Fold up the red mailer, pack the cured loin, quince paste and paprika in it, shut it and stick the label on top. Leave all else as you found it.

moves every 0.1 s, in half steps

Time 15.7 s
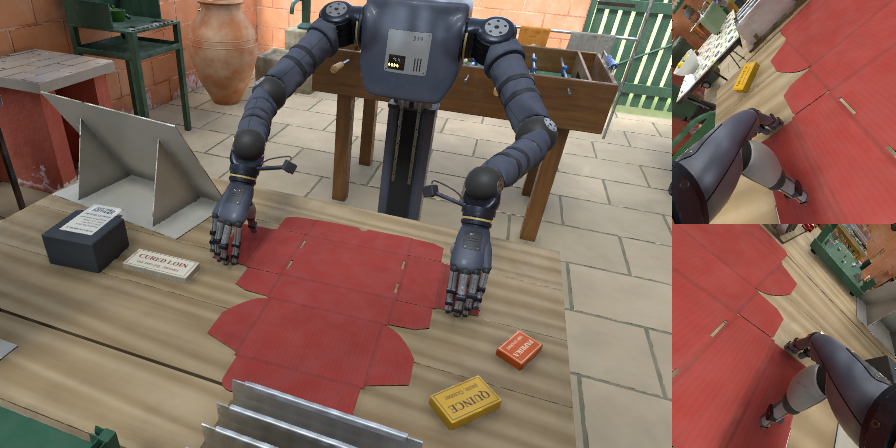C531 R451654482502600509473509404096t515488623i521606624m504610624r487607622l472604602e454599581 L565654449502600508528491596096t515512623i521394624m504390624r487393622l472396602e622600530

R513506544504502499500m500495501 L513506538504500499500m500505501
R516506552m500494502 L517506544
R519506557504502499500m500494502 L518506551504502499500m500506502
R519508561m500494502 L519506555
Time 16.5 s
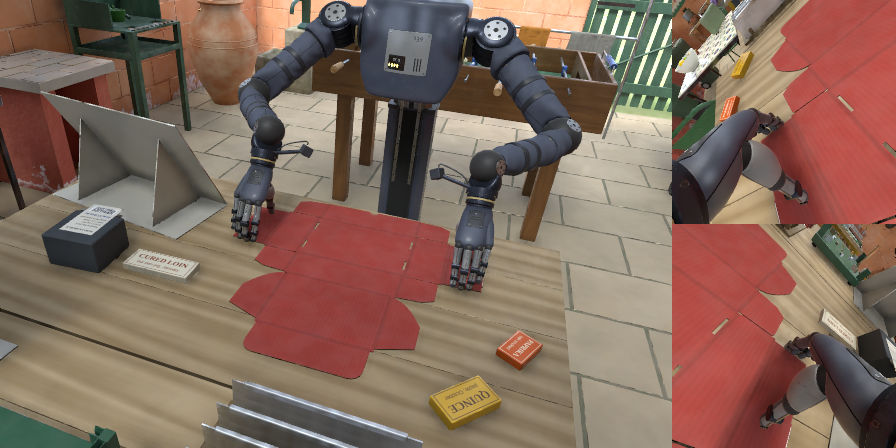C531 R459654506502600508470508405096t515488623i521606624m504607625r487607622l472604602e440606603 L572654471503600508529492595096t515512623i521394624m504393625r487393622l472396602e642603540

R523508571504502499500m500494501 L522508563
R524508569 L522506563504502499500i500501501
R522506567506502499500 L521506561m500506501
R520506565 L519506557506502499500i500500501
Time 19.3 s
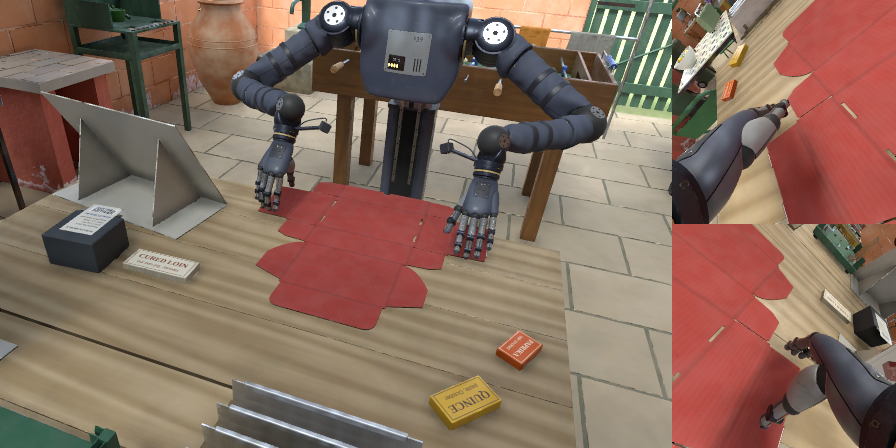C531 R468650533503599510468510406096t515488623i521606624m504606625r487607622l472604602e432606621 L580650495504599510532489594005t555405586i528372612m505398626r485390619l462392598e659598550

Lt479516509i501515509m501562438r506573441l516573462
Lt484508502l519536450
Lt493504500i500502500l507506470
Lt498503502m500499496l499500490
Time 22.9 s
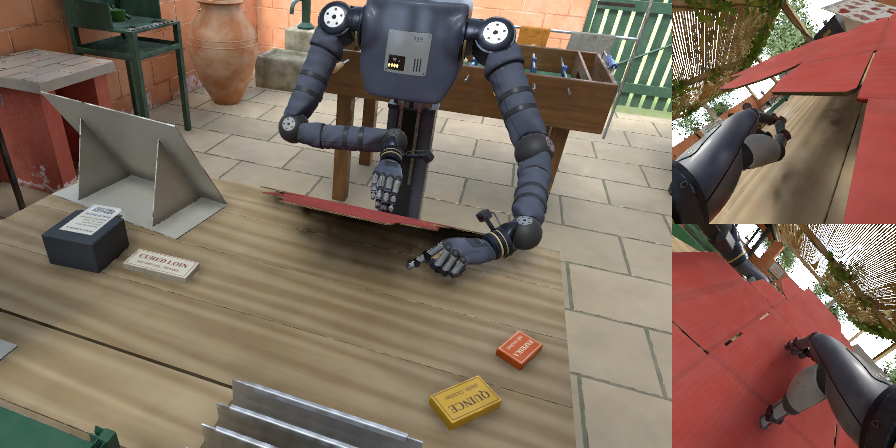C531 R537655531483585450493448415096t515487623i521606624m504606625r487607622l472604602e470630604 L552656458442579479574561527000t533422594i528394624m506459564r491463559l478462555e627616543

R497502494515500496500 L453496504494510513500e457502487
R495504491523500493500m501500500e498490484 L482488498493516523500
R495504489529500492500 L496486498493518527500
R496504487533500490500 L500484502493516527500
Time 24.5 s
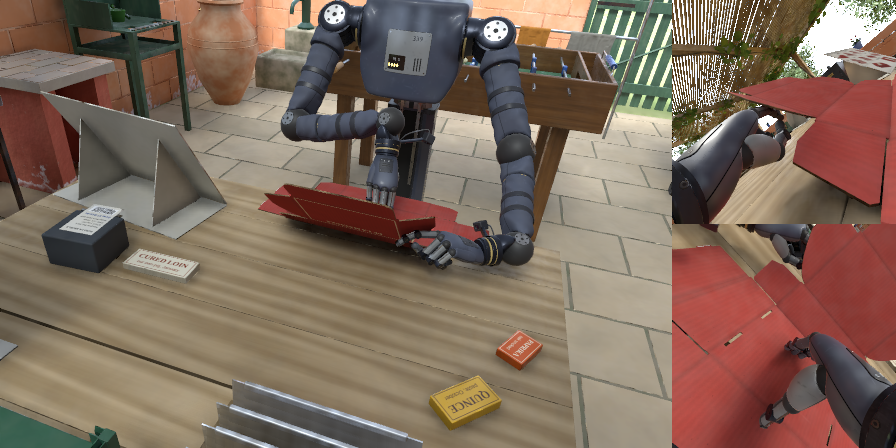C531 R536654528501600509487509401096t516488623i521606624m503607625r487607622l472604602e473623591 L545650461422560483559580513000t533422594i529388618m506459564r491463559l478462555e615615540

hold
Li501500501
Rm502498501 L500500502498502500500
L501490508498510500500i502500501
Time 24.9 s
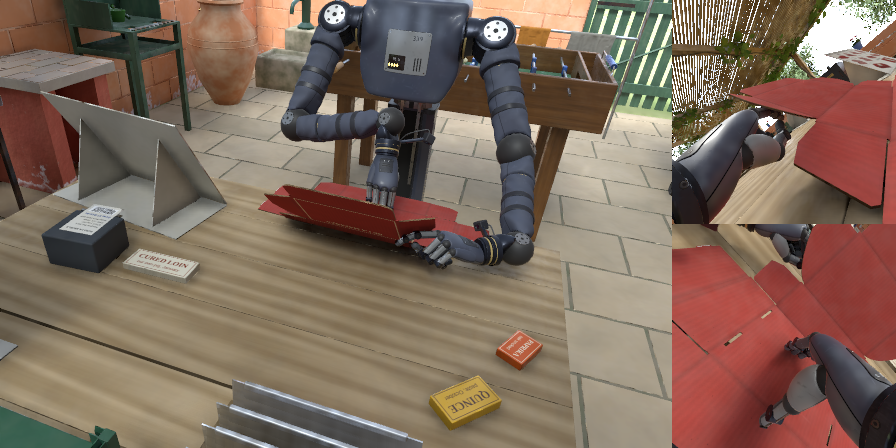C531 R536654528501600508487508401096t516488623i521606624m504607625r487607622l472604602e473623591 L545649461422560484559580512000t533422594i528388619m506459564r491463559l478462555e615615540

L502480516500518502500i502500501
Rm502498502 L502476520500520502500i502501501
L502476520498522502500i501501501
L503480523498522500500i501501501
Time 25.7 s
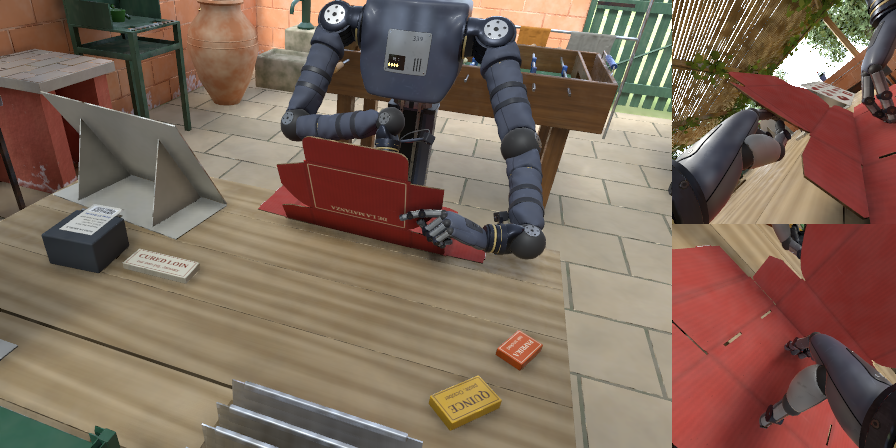C531 R536653528500600508487508401096t515488623i521606624m504607626r487607622l472604602e473623591 L548641472420560508560580494000t533422594i529391622m506459564r491463559l478462555e616609535

L512490530499520490500
L514490530497520490500i501499500
L514494530497520488500
L512498530496518483500e532492502
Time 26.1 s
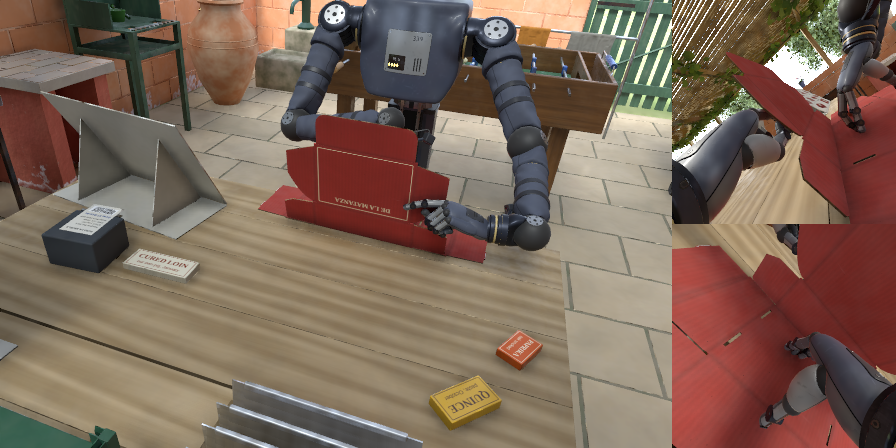C531 R536654528500600508487508401096t515488623i521606624m504607625r487607622l472604602e473623591 L551639479428566518564575484000t533422594i529389621m506459564r491463559l478462555e620608535

L514502532493514479500i501500500
L516504534493512477500i501501500
L516506534493510475500
L513510528491506475500
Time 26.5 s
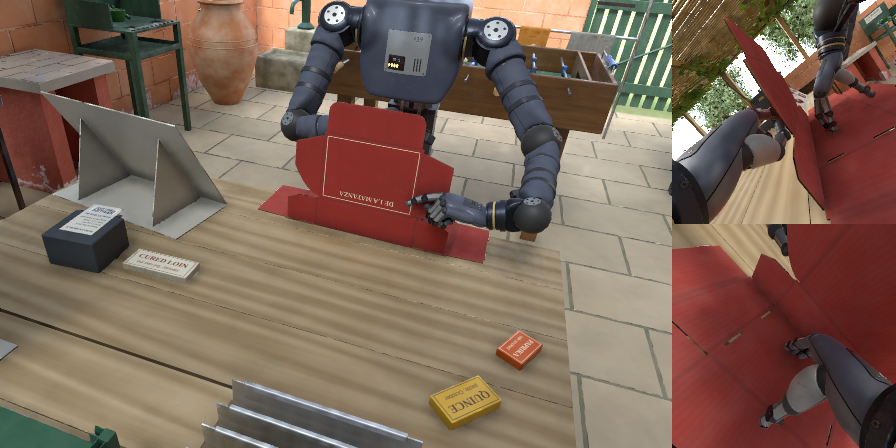C531 R536654528500600508487508401096t515488623i521606624m504607625r487607622l472604602e473624591 L555640486442579521575561474000t533422594i529389621m506459564r491463559l478462555e630608537

L509514523489504474500
L507514521489502472500i501502501
L506512517491500477500
L502504502499500496500i502503501
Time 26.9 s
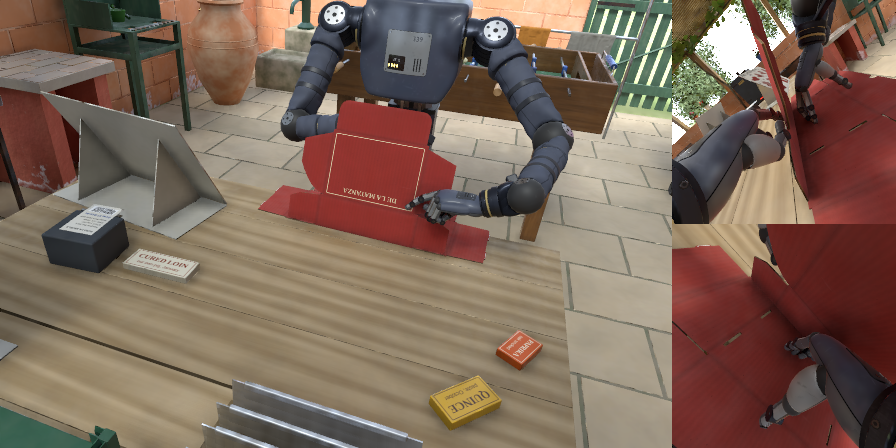C531 R536654528500600508487508401096t515488623i521606624m504607625r487607622l472604602e473624591 L557643491459590515584544469000t533422594i528388621m506459564r491463559l478462555e637606539

Rm502496501 L496494485506500517500
L493488475509500527500
Rm501496501 L491488475511500528500
L489492472509496525500
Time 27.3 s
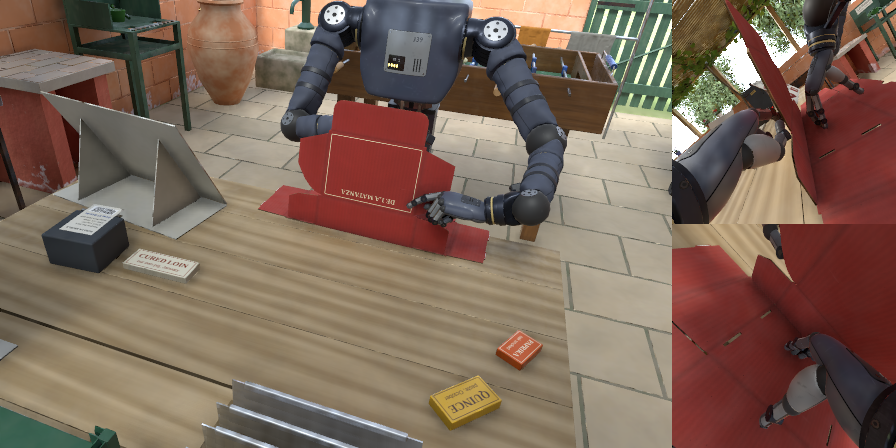C531 R536654528500600508487508401096t515488623i521606624m504607625r487607622l472604602e473624591 L556641488447583519578556472000t533422594i529391622m506459564r491463559l478462555e631608538

L486494468507492525500
L484496466507490525500
L484498464507488523500i500499499
L486504464504484519500
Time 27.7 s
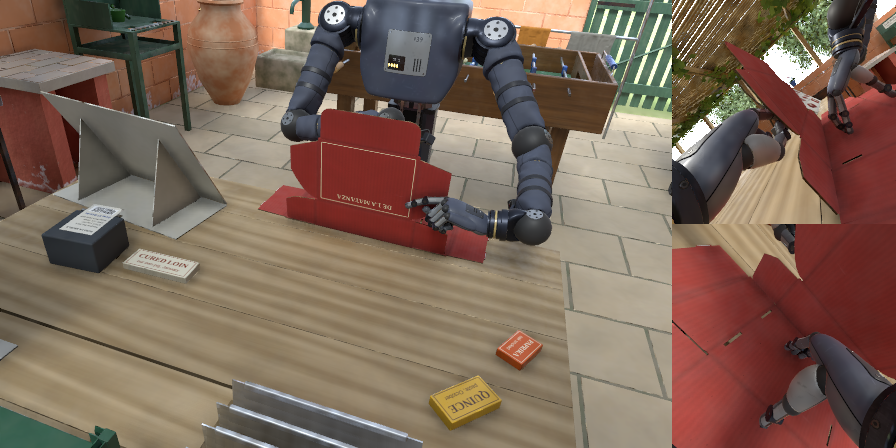C531 R536654528500600508487508401096t515488623i521606624m504607625r487607622l472604602e473624591 L551639480429568520565573482000t533422594i530392622m506459564r491463559l478462555e621608535

Rm502496502 L486510466503480512500
L486512464503478510500i500499500
Rm502495502 L489514462501476510500
L489520462499474506500i499500500
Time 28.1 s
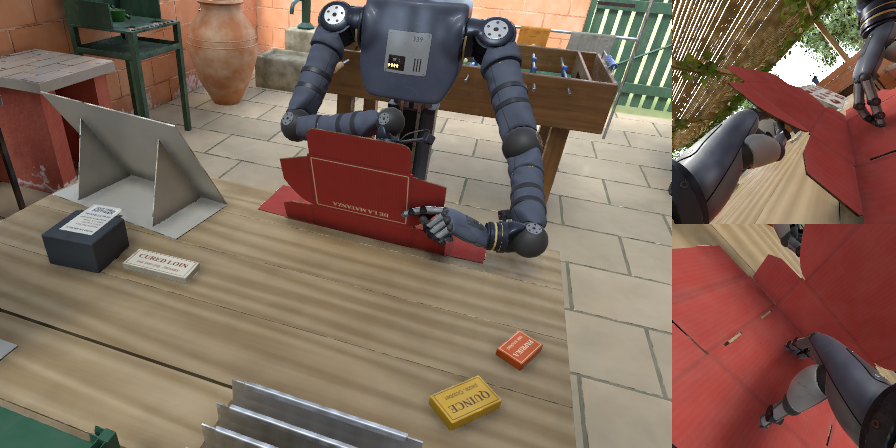C531 R536654528500600508487508401096t515488623i521606624m504607625r487607622l472604602e473624591 L548641472421561509560579493000t533422594i529390621m506459564r491463559l478462555e616609535

L488526464500472502500i499500500
Rm501495502 L488528464500470500500
L490524465500472500500i500499500e503514512
L493516477500482500500e503506506
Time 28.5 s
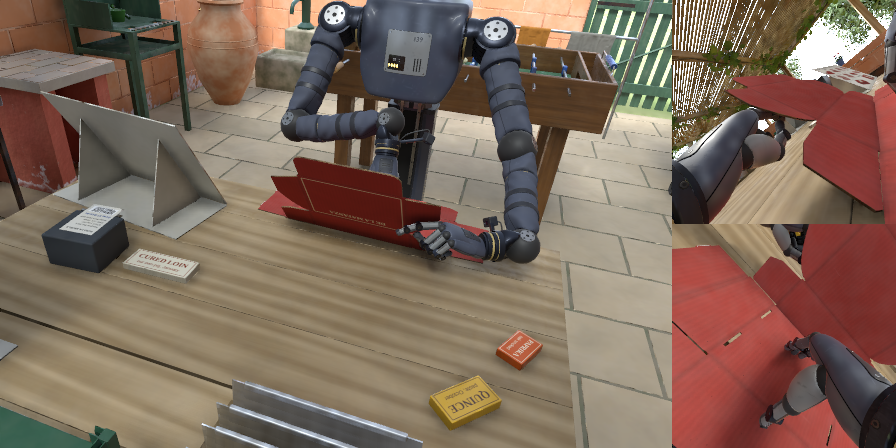C531 R536654528500600508487508401096t515488623i521606624m504607625r487607622l472604602e473624591 L545646463420560492560580506000t533422594i528390621m506459564r491463559l478462555e615612537

Le501502504
L500502498
hold
R501508504t500508501i500496501m501493501r500496500l500497502
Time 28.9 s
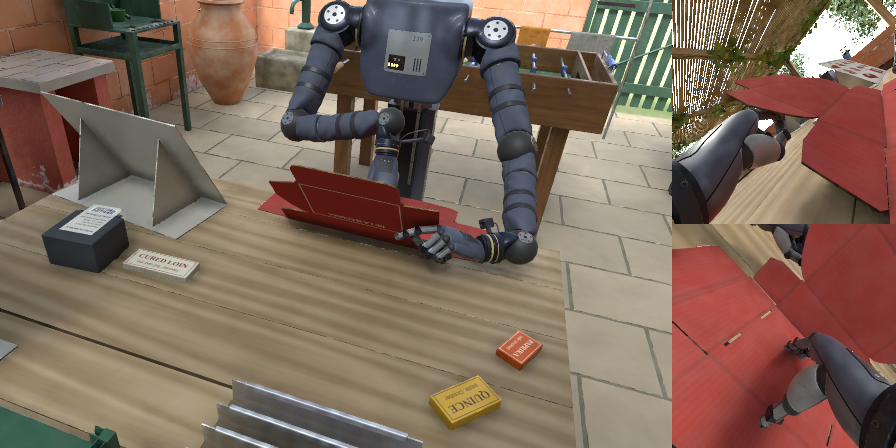C531 R536653528501600508487508401096t515488623i521606624m504607625r487607622l472604602e473623591 L545647462421560490559580508000t533422594i529390621m506459564r491463559l478462555e615613537

R501484504t500516501i500488501m500487500r500488500l500491505 Li500501500
R503460504504498499500t499515501i500486501m500487500r500488500
R507454507488494499500t499513500i500488500m499489499r500488500l501491504
R512470516474490499500t500513500i500488500m500488500r500488500l501490503
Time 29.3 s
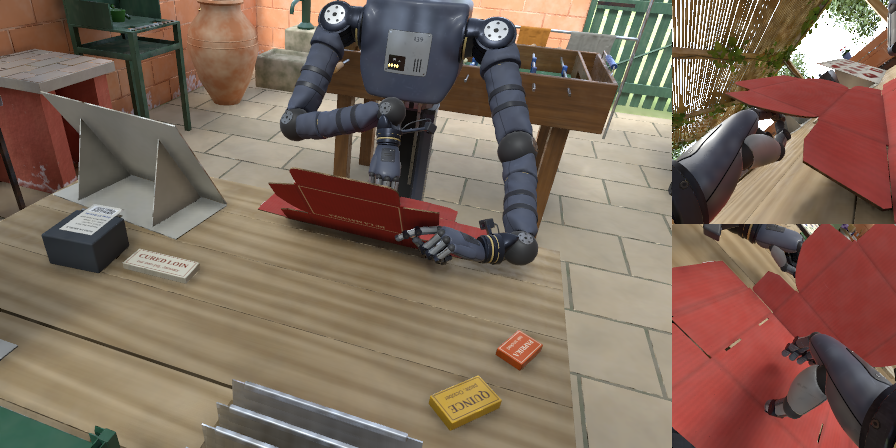C531 R537646529501600503491503400070t515506624i521590625m504592625r488592622l472594607e472622590 L545647462421560490559580508000t533422594i528391621m506459564r491463559l478462555e615613537

R516480520468490498500t500513500i500488500m500488500r500488500l501490502
R516482518466490498500t500514500i500488500m500488500r500488500l500487501e477504523 Li500499500
R516484516464490500500t500511500i500488500m500488500r500488500l500488500e475504521
R516484516464490500500i500489500m500488500r500488500l500488500
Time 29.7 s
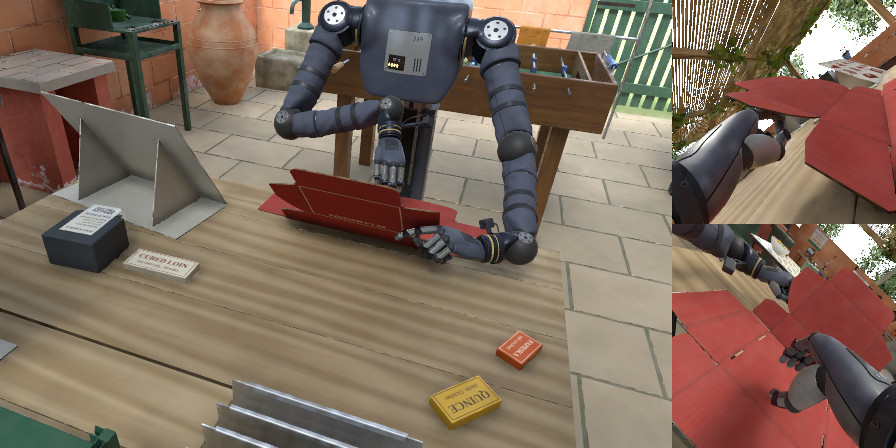C531 R541642532502597477498477403039t515521624i521575625m504576625r488577622l473578609e468624595 L545647462421560490559580508000t533422594i529390621m506459564r491463559l478462555e615613537

R516484518466488500500t501504499i500496500m500498500r500494500l500495500
R514484518466488500500t500499500i500498500m500498500l500498500
R514486516464490500500t500504499i500497499m500498499r500498500l500499500
R514488516464490498500t501513497i500491498m500494499r500498500 Li500501500
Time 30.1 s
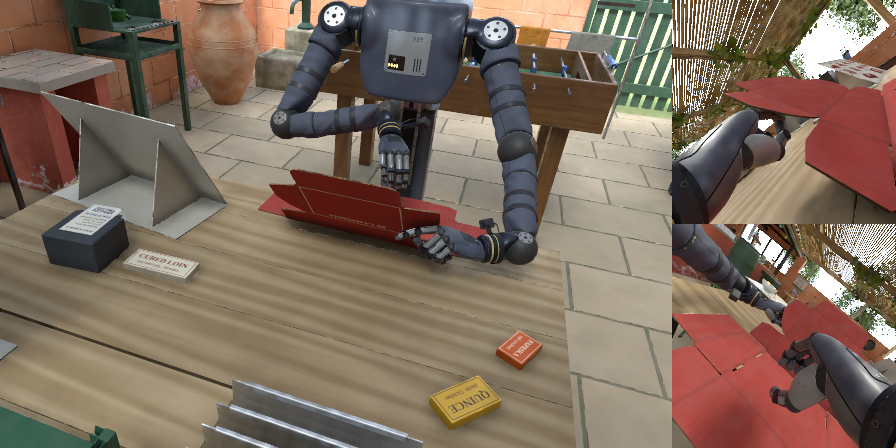C531 R544638534505587452506451413031t515524624i521570625m504572625r488571622l473574609e464626601 L545647462421560490559580508000t533422594i529390621m506459564r491463559l478462555e615613537

R516490518466490498500t500501500i500499500m500499500
R513494524466490498500t500507499i500496500m500498500l500499500e484504530
R514502532466490496500t499493502i500504501m500500501e481506536
R513512538466490494500e484510544
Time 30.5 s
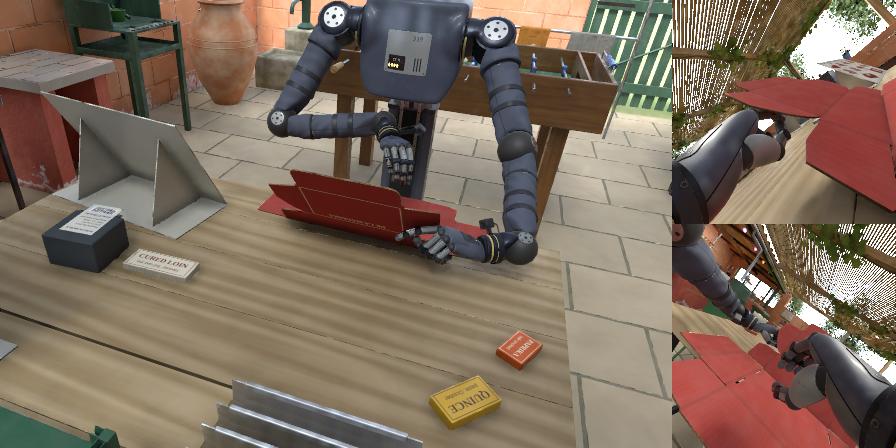C531 R547637539512572431511430429025t515528624i521567625m504570625r488570622l473573609e461627609 L545647462421560490559580508000t533422594i529391621m506459564r491463559l478462555e615612537

R515518544466490494500e488512547
R516520548469490492500e491510543
R516522550469488492500e493510537 Li500499500
R516524550467488492500e498508530
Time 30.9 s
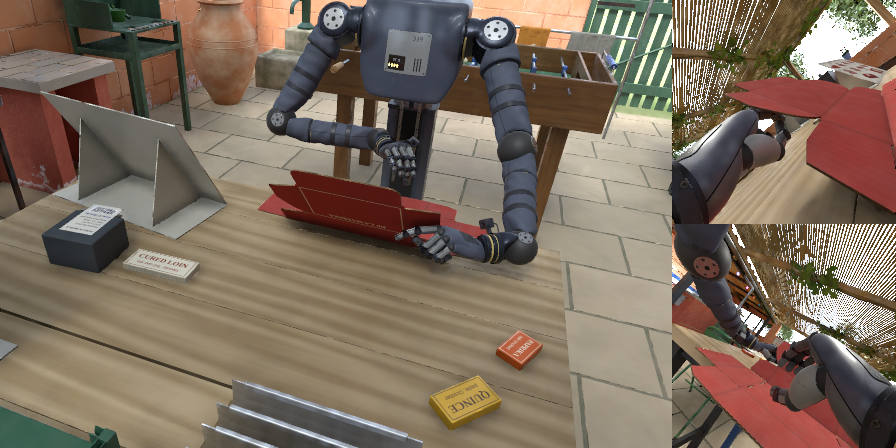C531 R551641550521552417512415449030t515524624i521570625m504570626r488570622l473572609e459630618 L545647462421560490559580508000t533422594i529390621m506459564r491463559l478462555e615613537

R514524548469490492500e504508521
R514522546469490492500e509508511
R515526542469490492500e516510502
R514532534469490490500
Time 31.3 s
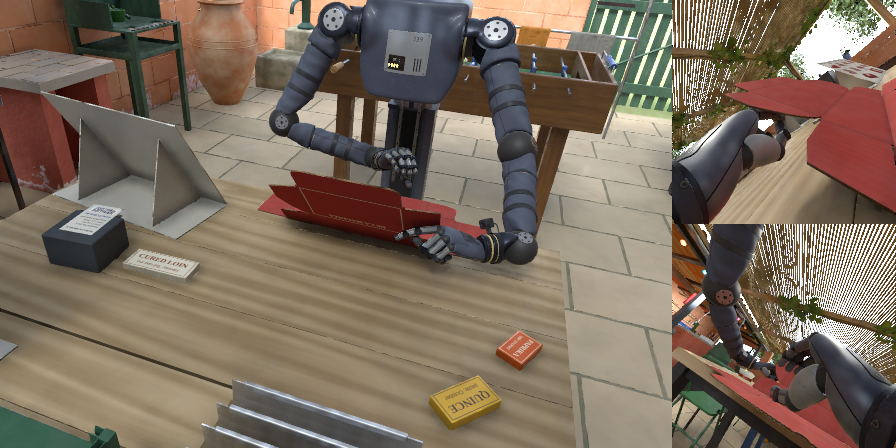C531 R555646559530530409509404472030t515524624i521570625m504570625r488570622l473572609e461632621 L545647462421560490559580508000t533422594i529390621m506459564r491463559l478462555e615613537

R514540520469492490500
R513548508469494490500
R512554497471494490500
R511554491473496491500
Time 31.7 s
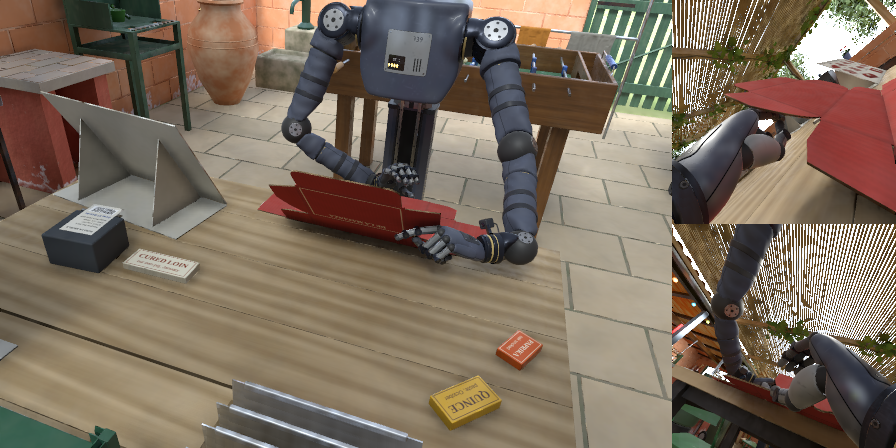C531 R558654561536508407503400493030t515524624i521570625m504570625r488570622l473572609e471636618 L545647462421560490560580508000t533422594i529390621m506459564r491463559l478462555e615613537

R507534493485498494500
R502512496496500498500
R498502500500500500500
hold
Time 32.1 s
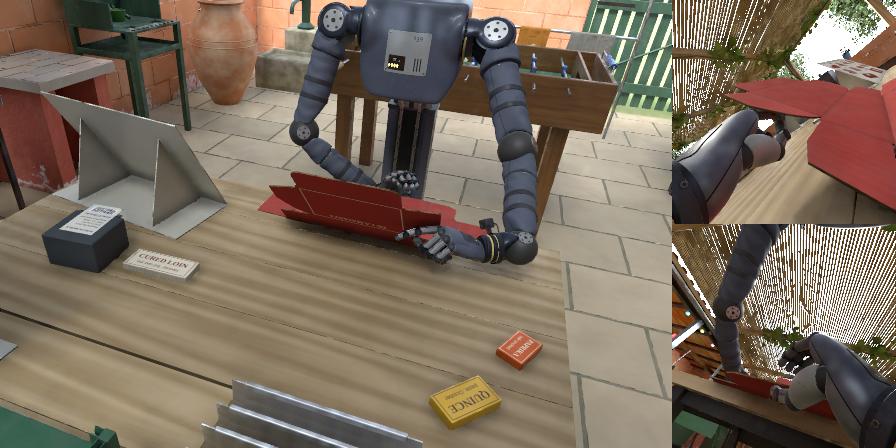C531 R558658560537499407500400500030t515524624i521570625m504570625r488570622l473572609e477637616 L545647462421560490560580508000t533422594i529390621m506459564r491463559l478462555e615613537

R499500496t500505500i500497500m500495500r500496500l500496500
R495500475500498500500i500496500r500495500l500495500 Li500501500
R491500455500496500500t500505500i500496500m500494500r500495500l500495500
R492500447t500505500i500496500m500494500r500495500l500495500
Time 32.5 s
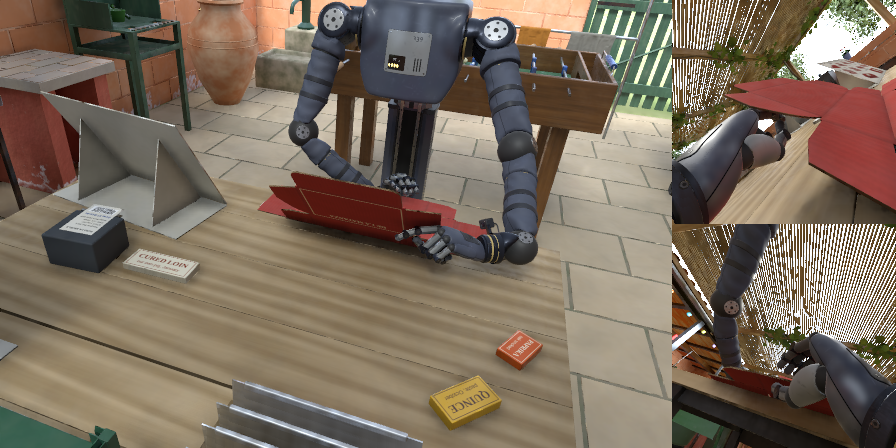C531 R557658555539500408500400500022t515529624i521566625m504565626r488566622l472568609e476636614 L545647462421560490559580508000t533422594i529391621m506459564r491463559l478462555e615613537

R496500451t500504500i500496500r500495500l500495500
R499500472i500496500
Rt500502499i500499500m500499499
R500500500t501507498i500497499m500498499
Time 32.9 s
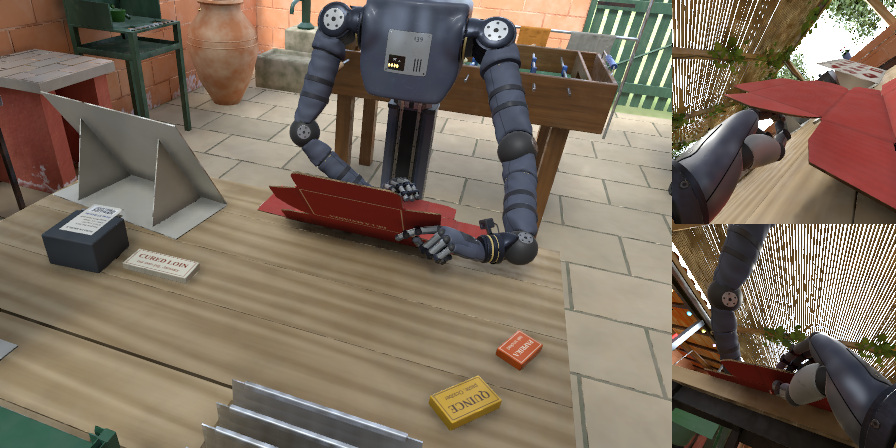C531 R557658548539500408500400500013t515533624i521562625m504560625r488561622l472563609e478636610 L545647462421560490559580508000t533422594i529391621m506459564r491463559l478462555e615613537

Rt500502500i500499500r500496500l500496500
Rt501510497i500494498m500497499r500495500l500495500
Rt499501501i500497501m500496501r500495500l500495500
Rt499501501r500495500l500495500
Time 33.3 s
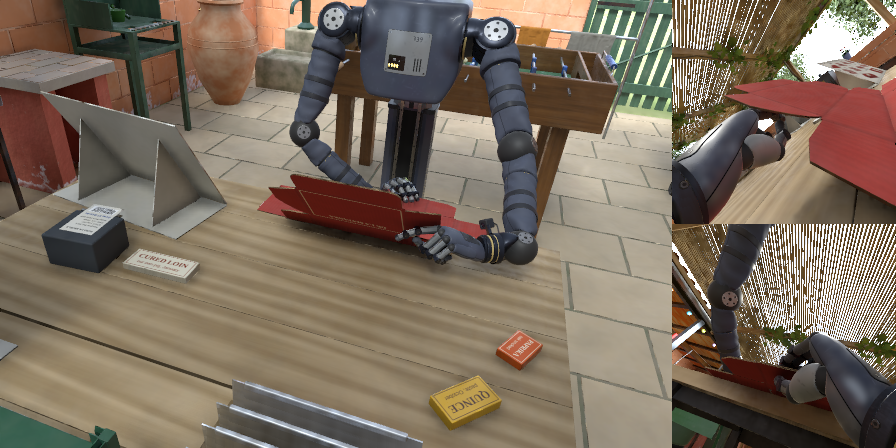C531 R557659548539500408500400500003t515539623i521558625m504557625r488556622l472558609e478636610 L545647462421560490559580508000t533422594i529391621m506459564r491463559l478462555e615613537

Rt499494502i500499501m500496501r500495500l500495500
Ri500495500m500495500
Ri500494500m500495500r500497500
Ri500495500r500499499l500499500
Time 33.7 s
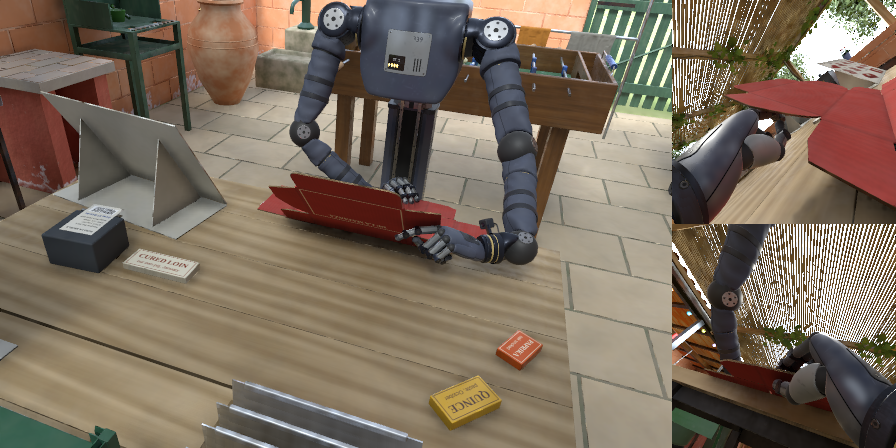C531 R557658548539500408500400500004t515534625i521555626m504552626r487552622l472554609e478636610 L545647462421560490559580508000t533422594i529391621m506459564r491463559l478462555e615613537

Rt501507498i500497499m500498499r500498499l500496500
Rt502519494i499493496m500496497r500497499
Rt504529488i499488494m501493496r501497499
Rt504529487i499487494m501491495r501495498l501498499 Li500499500
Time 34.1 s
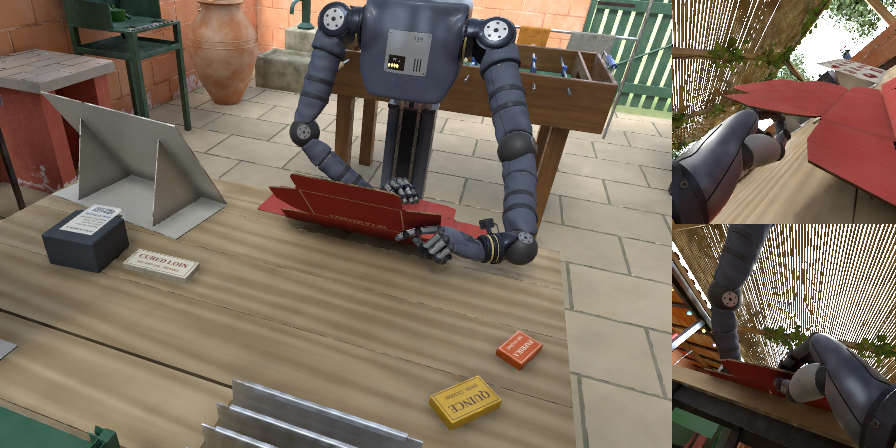C531 R557658548539500408500400500000t515538624i521551624m504551625r488552622l472551610e478636610 L545647462421560490559580508000t533422594i529391621m506459564r491463559l478462555e615613537

Ri499487494m501490495l502497499
Rt503528487
L502498502
L506488517500510502500
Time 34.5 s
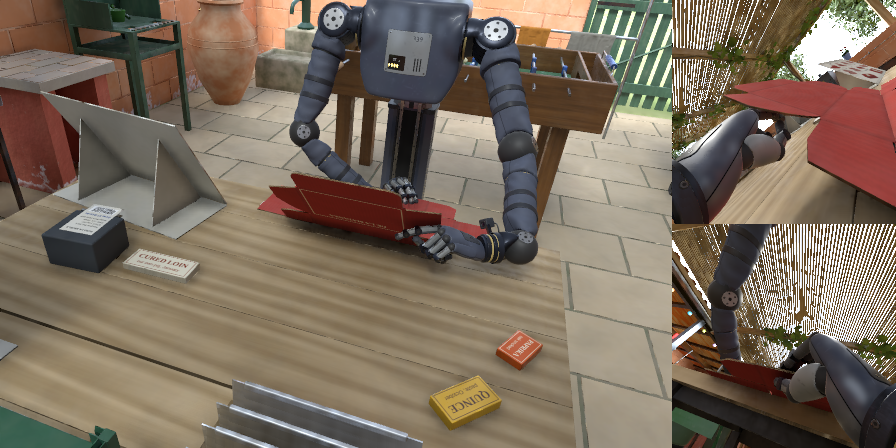C531 R557658548539500408501400501000t515539624i518551624m504551625r487551622l472551610e477636610 L545647463420560491559580507000t533422594i529390621m506459564r491463559l478462555e615613537

L512480530500520502500
L512480532500522500500
L510482530500522500500i501501500
L509484527500522498500
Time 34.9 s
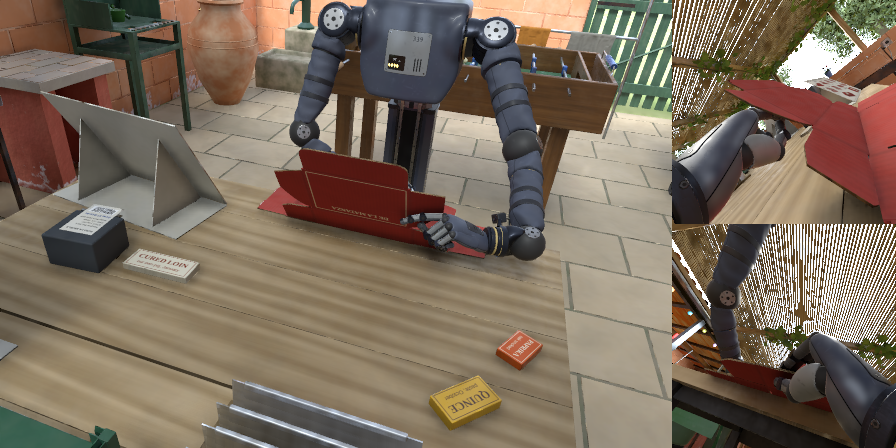C531 R557658548539500408501400501000t515539624i518551624m504551625r487551622l472551610e477636610 L548642470420559504559580497000t533422594i529390621m506459564r491463559l478462555e617611537

L509486527500520496500
L510488531499518494500
L512490534497518492500
L512490534497516490500
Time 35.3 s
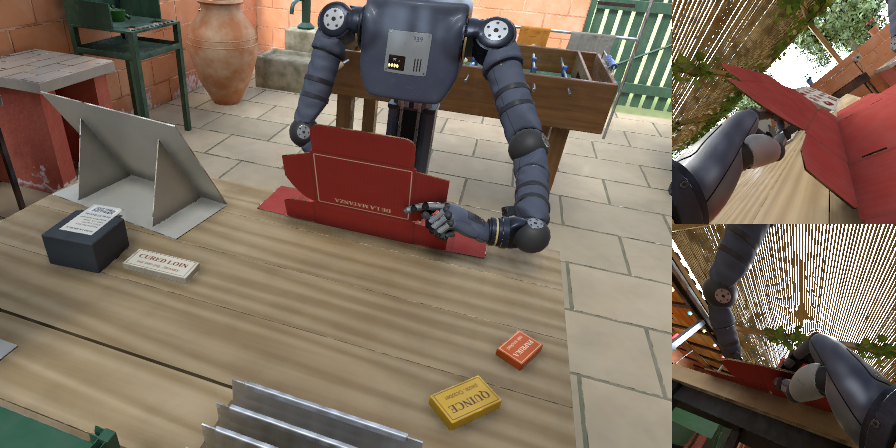C531 R557658548539500408501400501000t515539624i518551624m504551625r487551622l472551610e477636610 L551640477424564514563577488000t533422594i529391621m506459564r491463559l478462555e621611537

L512490532497516488500
L514496534498514484500i500499500
Rm500491495r501495497l500497499 L514502534495512479500
L514504534493512477500e541488507
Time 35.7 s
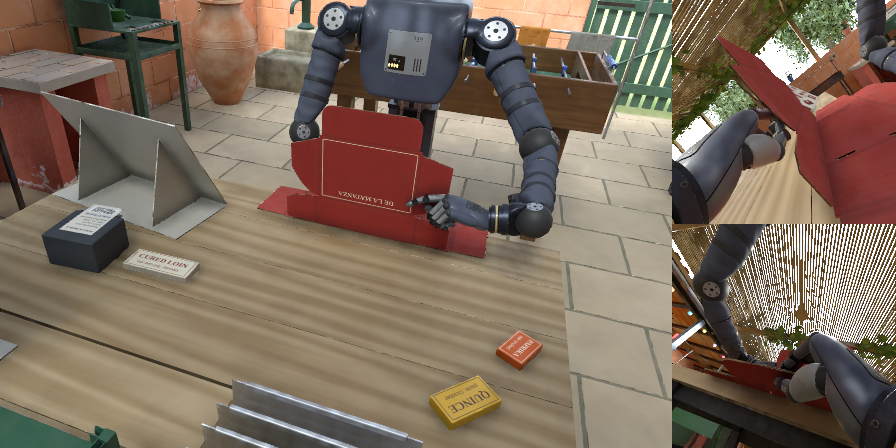C531 R557658548539500408501400501000t515538624i518551624m503551625r488551621l471550610e477636610 L554640485436574518571567479000t533422594i528389621m506459564r491463559l478462555e628610539

L514504534493512475500
L510506530493508475500
L507512525491502473500
L507514523491500473500i501501501
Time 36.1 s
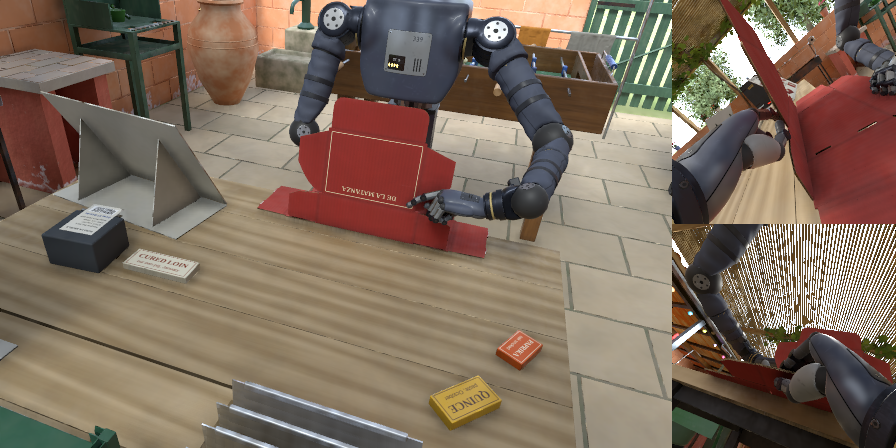C531 R557658548539500408501400501000t514538624i518551624m502551625r488551621l471550610e477635610 L557642491453587516582550472000t533422594i528389621m506459564r491463559l478462555e637607540

L507512523491500473500i501502501
L503506523490498469500i502502501
Rt503528487m502492496r501496498l502497499 L499500522488498466500i502501500
L497496522488498466500i502501500
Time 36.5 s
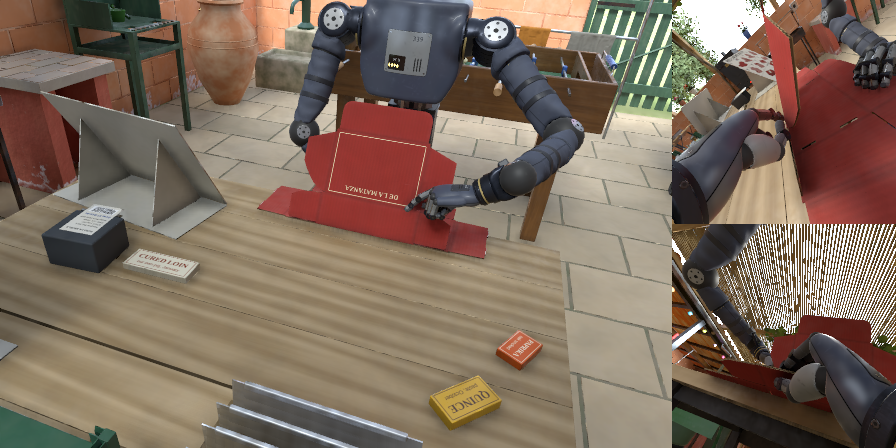C531 R557658548539500408501400501000t514539624i518551624m503551625r488551621l471550610e477635610 L559643495475596508592527471000t533422594i528389621m506459564r491463559l478462555e642604541

L497496522488496466500
L498498520490496469500i502502500
L496500518493496473500i501502500
L494502515493496475500i501502500
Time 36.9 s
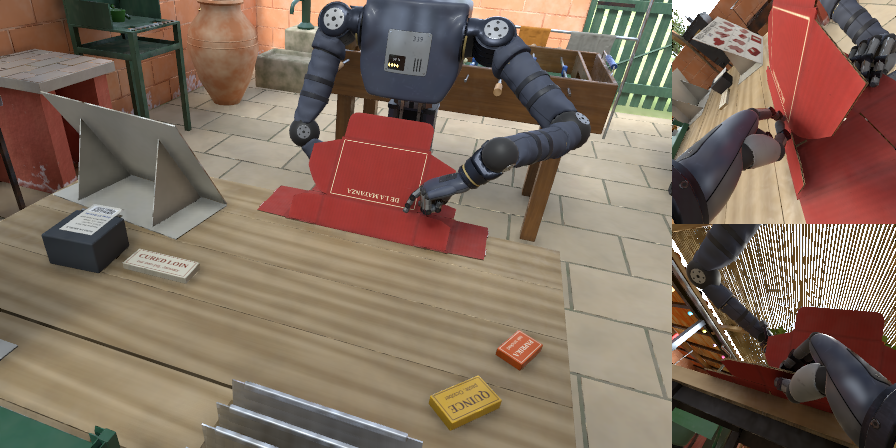C531 R557658548539500408501400501000t514539624i518551624m503551625r488551621l471550610e477635610 L559643499496600501596504473000t533422594i530391621m506459564r491463559l478462555e644599539

L494504513493496477500
L497510512495498479500i499502501e493486489
Rt502527487r500496498 L499520512496500481500i498500501
L499528512496500481500
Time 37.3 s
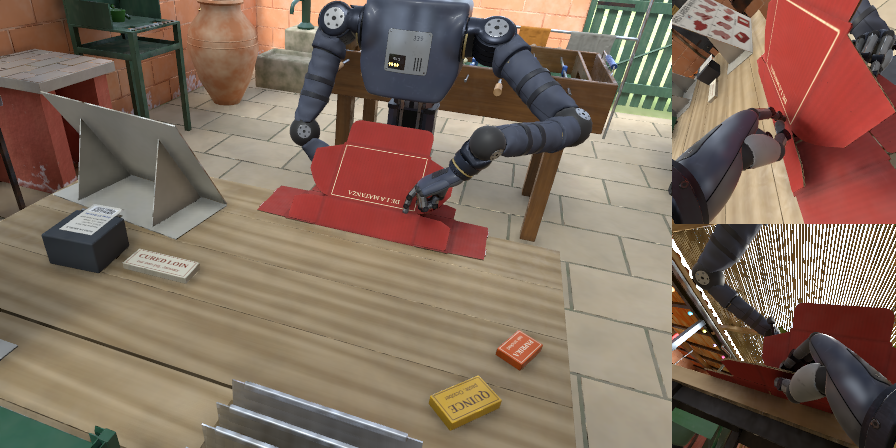C531 R557658548539500408501400501000t514539624i518551624m503551625r488551621l471550610e478635610 L559642502508600497596492475000t533422594i530392622m506459564r491463559l478462555e643596536

L499536512496500479500i498501501
L499542510496502479500i499499500
L501548510496502481500
L501554510496500481500
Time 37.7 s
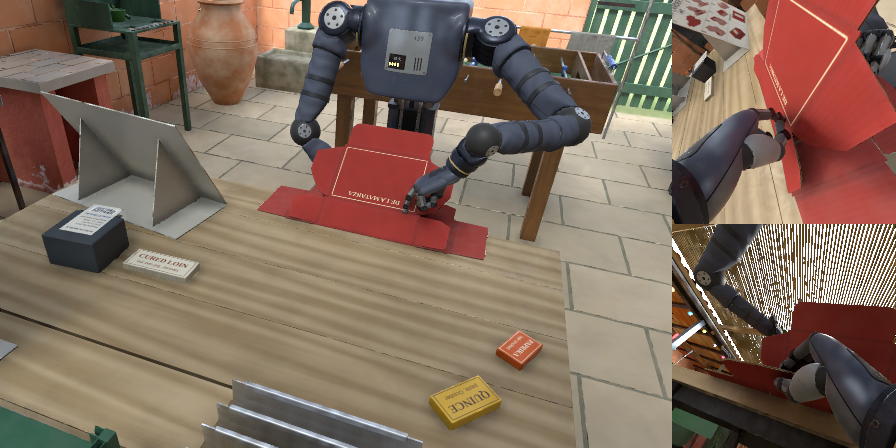C531 R557658548539500408501400501000t514539624i518551624m503551625r487551621l470550610e478635610 L559642503511599496596489475000t533422594i529393622m506459564r491463559l478462555e642596536

L501558510496500479500i500497499
Li499497499
L499556506
Rl503496498 L501554506
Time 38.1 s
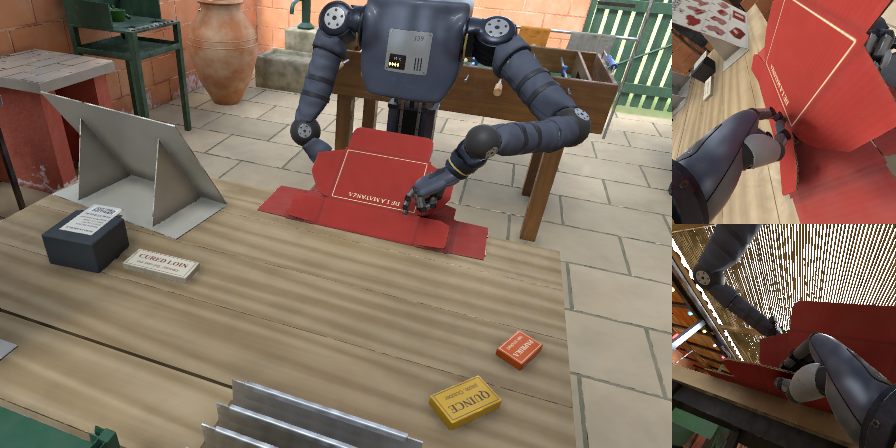C531 R557658548539500408501400501000t514539624i518551624m503551625r487551621l470550610e478635610 L559643503511599497596489475000t533422594i530394622m506459564r491463559l478462555e642596536

hold
hold
Li498496500
Li497495500
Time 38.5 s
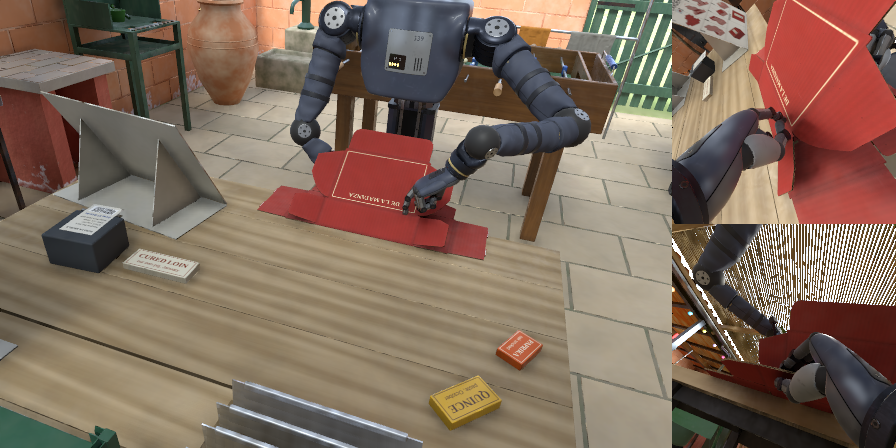C531 R557658548539500408501400501000t514539624i518551624m503551625r487551621l470550609e478635610 L559644503511599497596489475000t533422594i530394622m506459564r491463559l478462555e642597536

hold
Li497492498
Li497493498
hold
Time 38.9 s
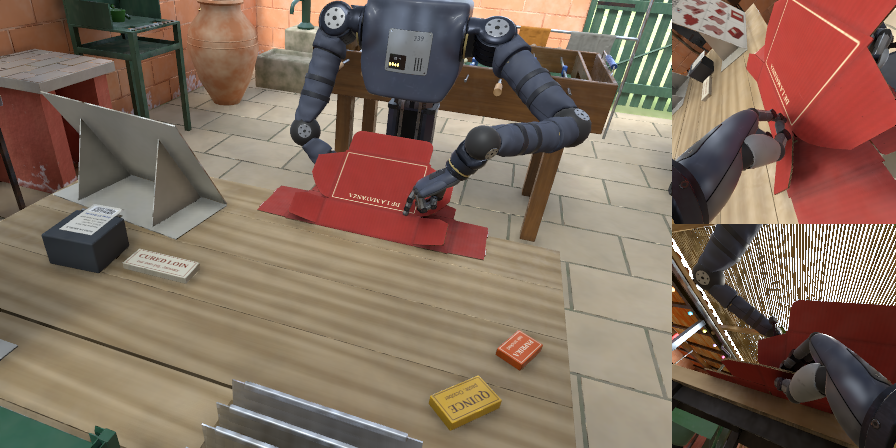C531 R557658548539500408501400501000t514539624i518551624m503551625r487551621l470550609e478635610 L559644503511599497596488475000t533422594i530393623m506459564r491463559l478462555e642597536

Li496492497
L498546504
Li496491496
hold
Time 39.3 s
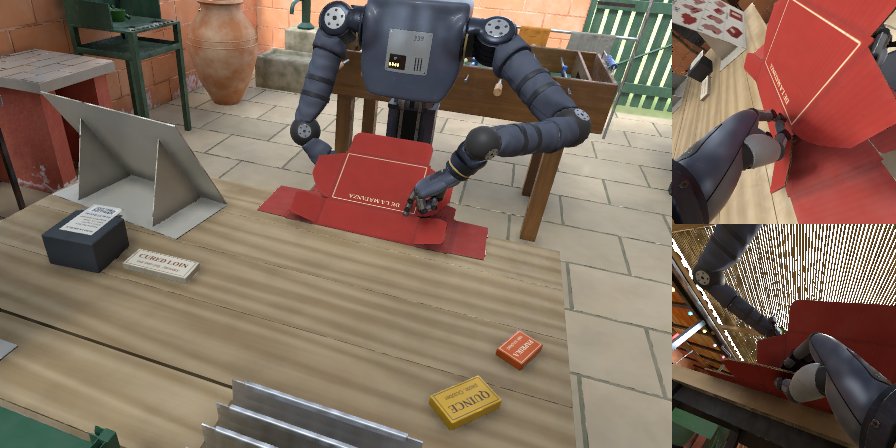C531 R557658548539500408501400501000t514539624i518551624m503551625r487551621l470550609e477635610 L560644503512599497596488475000t533422594i530392623m506459564r491463559l478462555e642597536

Li495491496
L496542503494500481500i495489495
Li495491496
Rt502527488r501497499l503496498 L498526504i501499499
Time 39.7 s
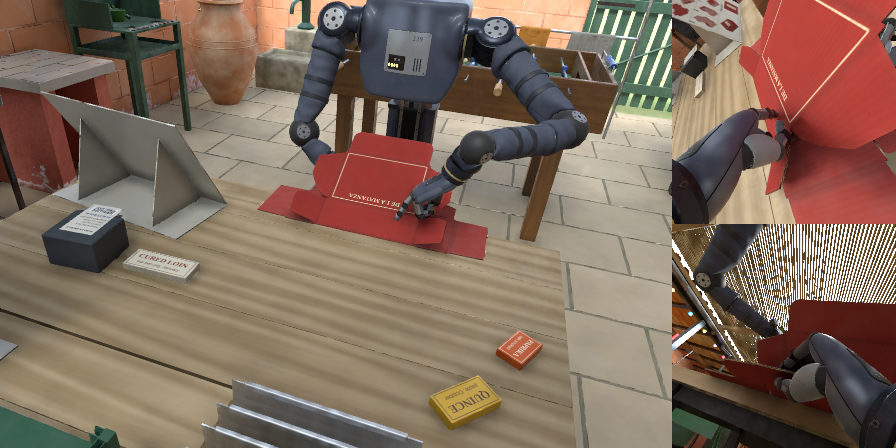C531 R557658548539500408501400501000t514539624i518551624m503551625r487551621l471550609e477635610 L559647503515599496596484475000t533422594i521377615m506459564r491463559l478462555e641597536

Li504504502
R496502498 Li504506502
Li506509504
Li507511505
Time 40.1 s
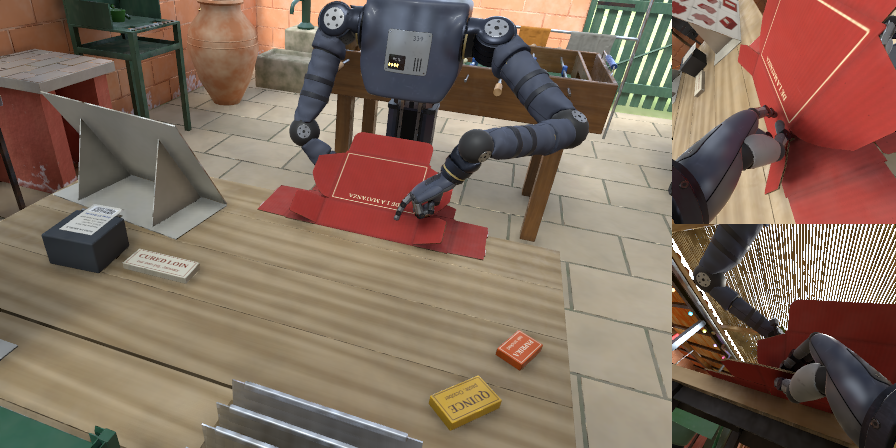C531 R557658548539500408501400501000t514539624i518551624m503551625r488551621l471550609e477635610 L559647503516599495596484476000t533422594i520376614m506459564r491463559l478462555e641597536

Li508512506
Li509514506
Li509515507
Li510516507
Li510518508
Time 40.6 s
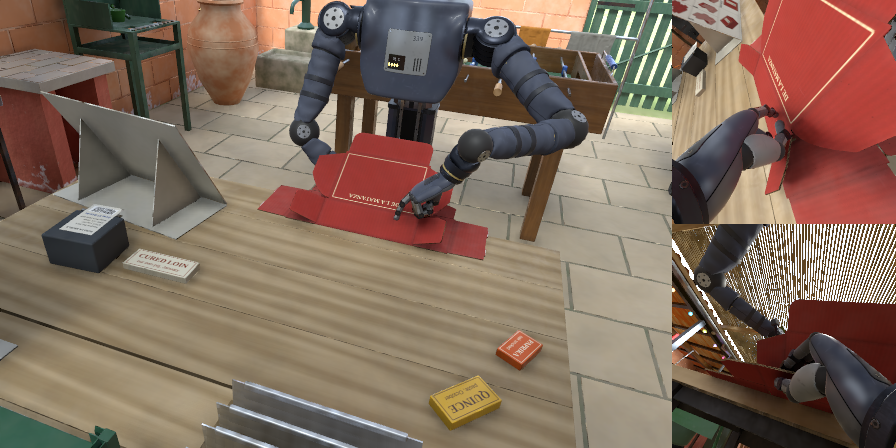C531 R557658548539500408501400501000t514539624i518551624m503551625r488551621l471550609e477635610 L558647503516599495596484477000t533422594i522378614m506459564r491463559l478462555e641597536

Li510519508
Li510520509
Li511521509
Li511522509
